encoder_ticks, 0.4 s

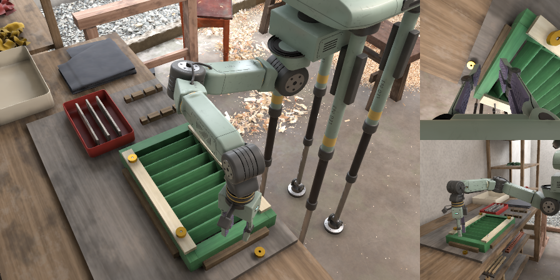R joints 10 105 -84 91 -75 96 57, 650 325 123, 0 -1 -100, 44 -90 1, 38. Torso joints 587. Base. Camera 1007 747 981, -39 -59 -71, -83 56 0
2158,3247,1092,3086,1199,3141,2695,38,587,0,0,2048

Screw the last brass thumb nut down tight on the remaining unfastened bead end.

2112,3203,1108,3125,1160,3147,2215,38,587,0,0,2048
